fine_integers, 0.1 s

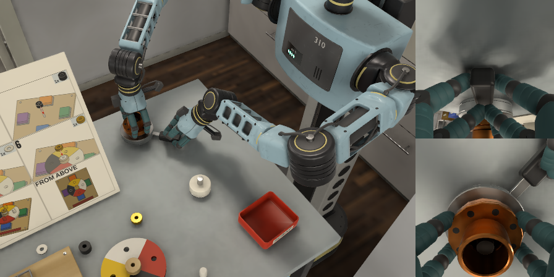R 539 -200 45, 0 0 -100, 8 100 0, 57, tips 20 -36 130, 19 37 131, -19 38 131, -19 -37 131. L 464 -121 26, 41 -46 -79, 74 67 -1, 16, tips 18 14 130, 19 -18 131, -19 -5 130, -19 5 130. Camera 796 586 945, -35 -54 -77, -85 52 2
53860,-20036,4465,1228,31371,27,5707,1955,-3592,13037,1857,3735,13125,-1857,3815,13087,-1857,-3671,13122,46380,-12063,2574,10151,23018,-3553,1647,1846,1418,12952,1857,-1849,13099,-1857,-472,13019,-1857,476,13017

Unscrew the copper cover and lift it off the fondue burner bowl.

53845,-20063,4581,-8133,30337,54,4236,1871,-683,12270,1857,-862,11326,-1857,-691,11474,-1857,795,11421,46462,-11965,2501,10157,23002,-3499,147,1846,-1082,11652,1857,2451,10299,-1857,3128,10119,-1857,-3124,10117
